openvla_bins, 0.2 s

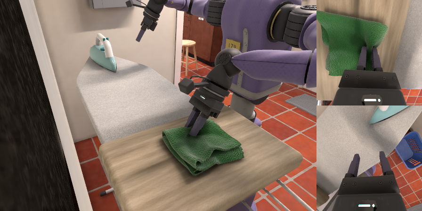R -82 -299 908, -49 73 47, 3 -52 85, 48. L 82 57 515, -44 86 25, -47 -46 75, 13. Camera 1273, 0 -85 -52

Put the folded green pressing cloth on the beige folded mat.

128 128 128 128 128 128 180 127 128 129 128 128 128 27
